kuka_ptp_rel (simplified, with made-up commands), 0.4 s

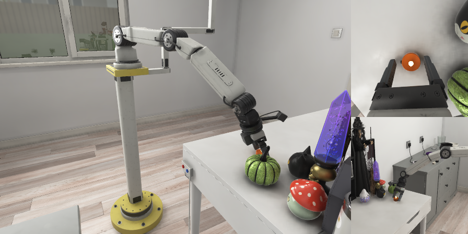R joints -21 89 39 31 40 107, 704 290 781, 14 41 -90, 95 -32 0, 58. Camera 1135 -241 1137, -84 41 -35, 44 90 -1

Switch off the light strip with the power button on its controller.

PTP_REL {A1 2.77, A2 -14.73, A3 22.09, A4 6.17, A5 -5.12, A6 -12.60}
